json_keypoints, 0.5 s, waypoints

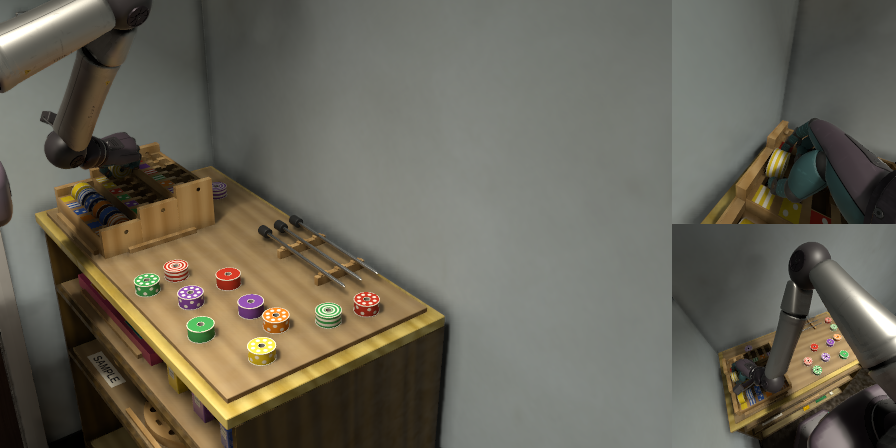R 472 321 103, 24 55 -80, 94 8 34, 27, tips 15 17 125, 15 74 125, 6 44 66, -10 42 58, -22 41 53. Base. Camera -114 -1224 784, 54 70 -46, 79 -61 0
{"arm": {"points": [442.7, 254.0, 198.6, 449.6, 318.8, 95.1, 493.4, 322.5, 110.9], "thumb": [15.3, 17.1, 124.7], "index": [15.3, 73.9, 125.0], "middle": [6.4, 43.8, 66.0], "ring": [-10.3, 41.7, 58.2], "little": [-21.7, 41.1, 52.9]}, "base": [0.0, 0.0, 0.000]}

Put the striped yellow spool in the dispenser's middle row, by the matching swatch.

{"arm": {"points": [442.2, 253.0, 199.9, 446.2, 318.8, 96.3, 495.2, 322.7, 113.8], "thumb": [15.2, 12.8, 124.9], "index": [15.1, 78.7, 125.1], "middle": [6.3, 43.7, 66.6], "ring": [-10.5, 41.8, 57.9], "little": [-21.2, 41.1, 52.9]}, "base": [0.0, -0.1, 0.000]}
